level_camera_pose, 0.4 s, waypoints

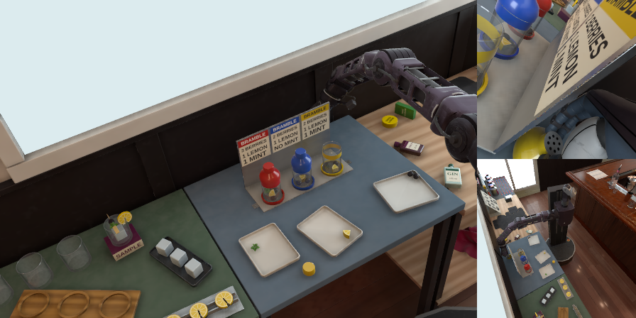R 119 925 1169, 0 100 0, -97 0 -24, 21, tips 12 21 104, 20 53 106, 6 55 105, -8 34 51, -18 33 46. Base. Camera 966, -9 64 76, 99 14 0
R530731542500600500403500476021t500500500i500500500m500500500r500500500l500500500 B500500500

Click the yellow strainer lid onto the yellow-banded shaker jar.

R541724548500600500403500476006t502513497i499493498m500495498r500500498l500500498
